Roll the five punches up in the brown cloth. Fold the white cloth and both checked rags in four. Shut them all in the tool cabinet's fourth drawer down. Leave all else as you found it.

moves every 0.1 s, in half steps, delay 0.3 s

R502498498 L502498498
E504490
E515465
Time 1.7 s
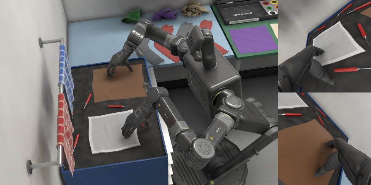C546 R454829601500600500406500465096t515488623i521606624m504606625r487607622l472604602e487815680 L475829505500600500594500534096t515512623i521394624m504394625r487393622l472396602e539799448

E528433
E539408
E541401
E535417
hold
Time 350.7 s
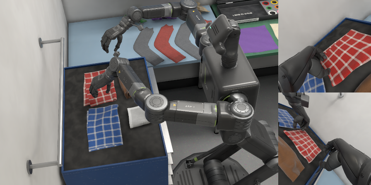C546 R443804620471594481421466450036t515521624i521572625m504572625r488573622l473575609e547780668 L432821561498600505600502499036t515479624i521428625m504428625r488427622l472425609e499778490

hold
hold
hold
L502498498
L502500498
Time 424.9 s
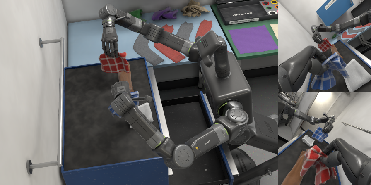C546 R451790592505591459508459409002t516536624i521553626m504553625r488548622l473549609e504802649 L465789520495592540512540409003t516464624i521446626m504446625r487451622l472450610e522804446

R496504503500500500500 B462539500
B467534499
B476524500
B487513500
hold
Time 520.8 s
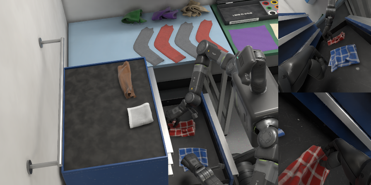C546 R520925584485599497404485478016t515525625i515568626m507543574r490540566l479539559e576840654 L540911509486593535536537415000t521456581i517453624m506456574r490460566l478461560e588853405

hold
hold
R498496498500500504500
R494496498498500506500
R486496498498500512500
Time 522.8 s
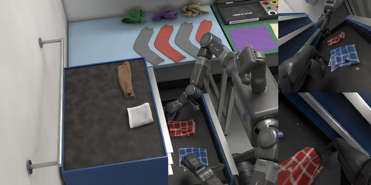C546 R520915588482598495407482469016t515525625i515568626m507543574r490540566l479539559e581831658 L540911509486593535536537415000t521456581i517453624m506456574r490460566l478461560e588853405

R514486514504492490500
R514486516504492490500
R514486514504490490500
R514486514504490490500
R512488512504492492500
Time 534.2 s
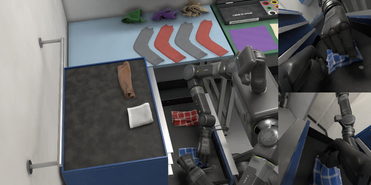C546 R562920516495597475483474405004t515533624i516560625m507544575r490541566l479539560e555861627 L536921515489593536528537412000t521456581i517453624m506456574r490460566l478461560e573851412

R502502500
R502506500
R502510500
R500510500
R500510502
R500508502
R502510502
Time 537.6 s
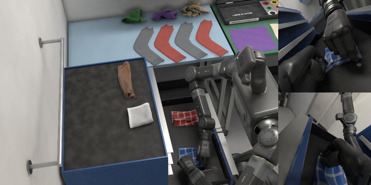C546 R562926517495597475482474405004t515533624i516560625m507544575r490541566l479539560e557864627 L536925515489593536528537412000t521456581i517453624m506456574r490460566l478461560e571851414

L502508502
Rt499497501 L502508502
L500506500
L500506500
L502498500
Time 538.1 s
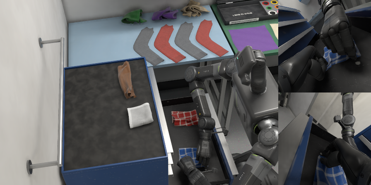C546 R562926517495597475482474405004t515533624i516560625m507544575r490541566l479539560e557864627 L536927516489593536528538412000t521456581i517453624m506456574r490460566l478461560e568849416

Rt500498500
Li500498501
hold
hold
hold
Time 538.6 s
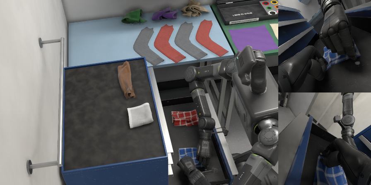C546 R562926517495597475482474405004t515533625i516560625m507544575r490541566l479539560e557864627 L536928516489593536528538412000t521456581i517453624m506456574r490460566l478461560e567849416

L500500500
L496500500
L494500500
L492498500i499500500
L492500500
L490500498
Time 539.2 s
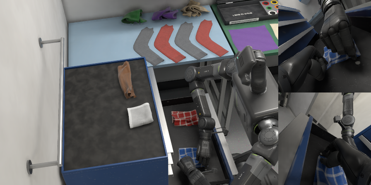C546 R562926517495597475482474405004t515532624i516560625m507544575r490541566l479539560e557864627 L536928516489593536528538412000t521456581i517451625m506456574r490460566l478461560e566849416

L488498498
L490498500
L490498500
Rt500499500 L490500500i500501500
L490500498
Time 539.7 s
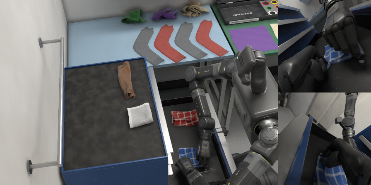C546 R562926517495597475482474405004t515532624i516560625m507544575r490541566l479539560e557864627 L533928515489593536528537412000t521456581i517452625m506456574r490460566l478461560e562844418

L492500500
L490500498
L490500498
R502500500 L494500500
Rt501499500 L496500500
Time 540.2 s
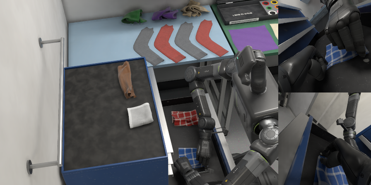C546 R562926517495597475482474405004t515533624i516560625m507544575r490541566l479539560e557864627 L531928516489593536528538412000t521456581i517453624m506456574r490460566l478461560e558841421

hold
Rt501498501 Li499499500
L500500500
hold
hold
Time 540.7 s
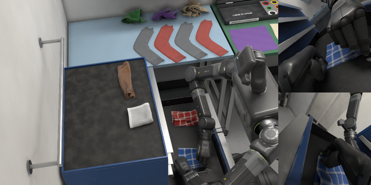C546 R562926517495597475483474405004t515533624i516560625m507544575r490541566l479539560e557864627 L530928515489593536528537412000t521456581i517453624m506456574r490460566l478461560e556840422

R500496500t501496500i500503500 L508486500498500502500i499499500
R500488500t501489500i499508500 L516472498496502500500
R498480502t501482500i500513500 L524456497496502498500i500499500
R498474502t500482499i499513500 L526444495494502498500
R496474504502500500500t500493500i500508500 L528438487490504498500i500500501
R492474504t499500500 L523432477486504498500
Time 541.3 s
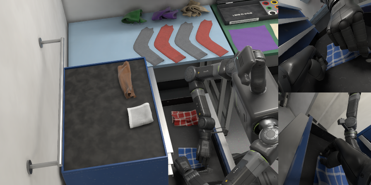C546 R562925517495597475482474405009t516529624i515563625m507544575r490541566l479539560e557864627 L531926515489593535528536411000t521456581i517452624m506456574r490460566l478461560e559841419

R486476506506498500500t499503500 L521430478484506496500i500501500
R480482508508498498500 L523430477484508496500
R476486511512496498500t500501500 L522430480486510496500
R474492513512498498500 L520428480488508496500
R474494513512496498500 L516426484490508496500
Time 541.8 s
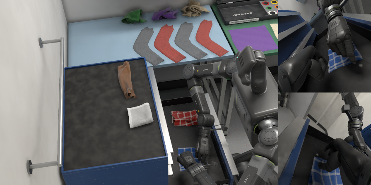C546 R560920518495597477483476404028t515516624i515576625m507544575r490541566l479539560e554860628 L536911511492596526526528407000t521456581i517451625m506456574r490460566l478461560e572844409

R476498513512496498500 L510424488494508498500
R474498513512496498500 L504424492498508500500
R474500513512498498500 L500426494502506500500
R474502513510498498500 L500424494504506500500
R476504513510496500500 L500424494504506500500
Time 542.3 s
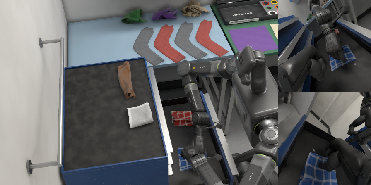C546 R554918521498599486485486402028t515517624i515576625m507544575r490541566l479539560e546851626 L540894506495598518520518404000t521456581i517452625m506456574r490460566l478461560e572832404

R478504512510496500500 L500428494502506500500
R482502510508498500500 L500438496502506500500
R486502510506498500500e484478490 L500452498
R490502508504498500500 L500464498
R494502504 L500478500500502500500
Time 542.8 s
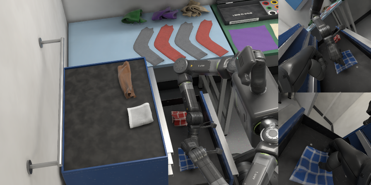C546 R548919524499600494487494401028t515517624i515576625m507544575r490541566l479539560e540845623 L540878505496598520515520403000t521456581i517452625m506456574r490460566l478461560e574824401

R498500502 L500488500
hold
L502498500
R502498500
hold
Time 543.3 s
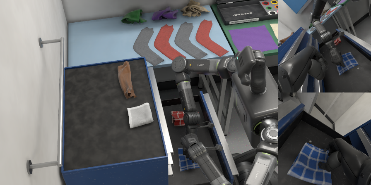C546 R545920526500600498489498401028t515517624i515576625m507544575r490541566l479539560e538841622 L540869504496598520512521403000t521456581i517452625m506456574r490460566l478461560e575821400

hold
hold
R504498500
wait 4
R500502502
R500504502
R502508502
R502510500
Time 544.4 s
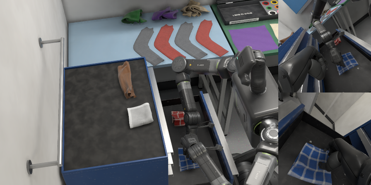C546 R546920526500600498489498401028t515517624i515576625m507544575r490541566l479539560e538841622 L540869504496598520512521403000t521456581i517452625m506456574r490460566l478461560e575821400

R502512500
R500510500
R500510500
R500510500
R502512502
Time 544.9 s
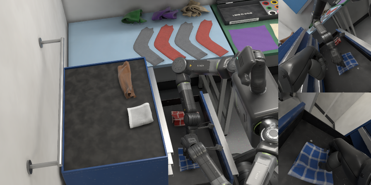C546 R546922526500600498489498401028t515517624i515576625m507544575r490541566l479539560e538843622 L540869504496598520512521403000t521456581i517452625m506456574r490460566l478461560e575821400

R502512502502500500500
R502512502
R500510500
R500508500
R500506500
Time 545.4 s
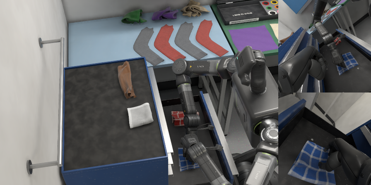C546 R546925526500600498489498401028t515517624i515576625m507544575r490541566l479539560e539845622 L540869504496598520512521403000t521456581i517452625m506456574r490460566l478461560e575821400

R502506502
R502498500
Rt500501500i500501500
R500498500
hold
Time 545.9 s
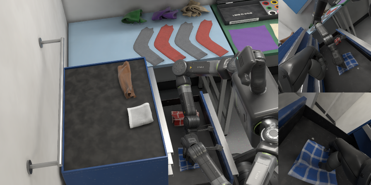C546 R546927526500600499489499401028t515517624i515576625m507544575r490541566l479539560e539846621 L540869504496598520512521403000t521456581i517452625m506456574r490460566l478461560e575821400

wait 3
R502500498
R504500494
R508500490500498500500
R512500486
R514500484500496500500t501501501
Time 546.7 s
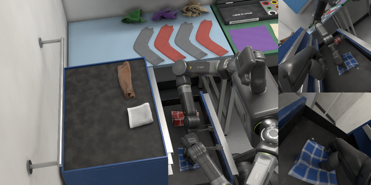C546 R546927526500600499489499401028t515517624i515576625m507544575r490541566l479539560e539846621 L540869504496598520512521403000t521456581i517452625m506456574r490460566l478461560e575821400

R514500482
R512500482
R512502482498498500500t501501500
R514502482
R514500482498496500500
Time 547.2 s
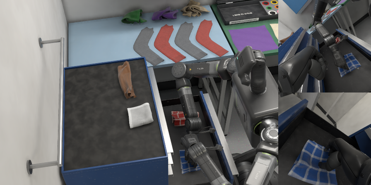C546 R548927522500600499491499400028t515517625i515576625m507544575r490541566l479539560e538847618 L540869504496598520512521403000t521456581i517452625m506456574r490460566l478461560e575821400

R514500482t502502499
R512500482
R512500482500498498500t502502499
R512500482
R514500482500498500500t500501500
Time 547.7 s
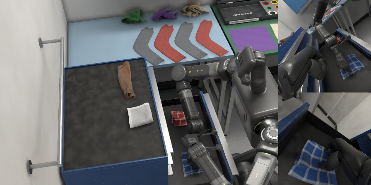C546 R551927517500600499493499400028t515517624i515576625m507544575r490541566l479539560e537850614 L540869504497598520512521403000t521456581i517452625m506456574r490460566l478461560e575821400

R514500484500498500500
R514500482498496500500
R512500482
R512500482
R512500484500498500500
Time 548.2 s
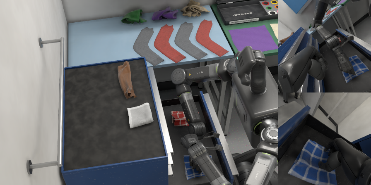C546 R553927513501600499495499400027t516518624i515576625m507544575r490541566l479539560e536852610 L540869504496598520512521403000t521456581i517452625m506456574r490460566l478461560e575821400

R512500484
R508500488500498500500t500500501
R508500490
R506500492
hold
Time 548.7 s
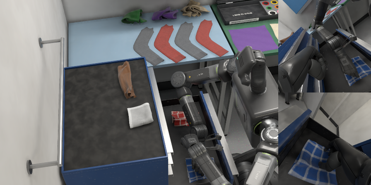C546 R556927509501600499497499400027t515518624i515576625m507544575r490541566l479539560e536854606 L540869504496598520512521403000t521456581i517452625m506456574r490460566l478461560e575821400

Rt501502500
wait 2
R500482504t501503499 L500490502
R498460510 L500480502
R491438528498504502500 L500468500
R483432552496508502500t500499500 L502460500502500498500
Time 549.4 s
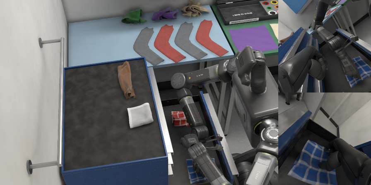C546 R557927507501600499497499400029t515516625i515576625m507544575r490541566l479539560e536854604 L540869504496598520512521403000t521456581i517452625m506456574r490460566l478461560e575821400

R474444575496514502500 L502454498
R468458589494518500500 L502454498504500500500
R464470595494518500500t500499500e544452605 L502454496
R462474599494518502500e552446601 L502456496504500500500
R464476597496520502500 L502454496504500500500
